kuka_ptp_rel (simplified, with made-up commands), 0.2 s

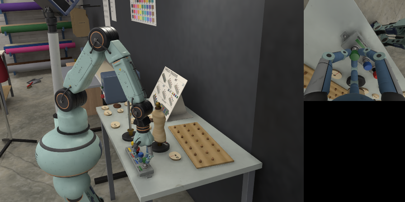R joints 49 29 123 6 25 -162, 263 -307 66, -1 0 -100, -31 95 0, 20, tips 0 -17 146, 16 9 147, -17 9 146. Torso joints 321. Base. Camera -75 -1384 782, 32 88 -35, 93 -35 -5

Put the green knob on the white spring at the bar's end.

PTP_REL {A1 0.01, A2 0.34, A3 0.01, A4 0.08, A5 -0.35, A6 -0.10}
GRIP(5.1)
